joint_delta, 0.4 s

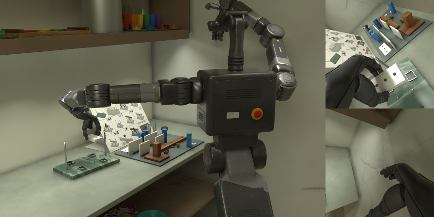R joints 128 15 -84 50 -94 95 -145, 565 -114 1408, 0 0 -100, 100 0 0, 96, tips 15 -12 123, 21 106 124, 4 106 125, -13 107 122, -28 104 102. L joints 91 92 -104 69 133 -71 -86, 336 595 964, 0 -1 -100, -61 79 0, 41, tips 15 -19 124, 24 -75 125, 6 -75 125, -11 -42 56, -22 -42 51. Torso joints 351. Base. Camera -1399 559 1515, 96 -18 -24, -18 -98 -1

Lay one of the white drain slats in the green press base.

R500501500501500500500500 L381439424401662574328485t501482496i499510498m500510497r500500500l501501501 B500500500
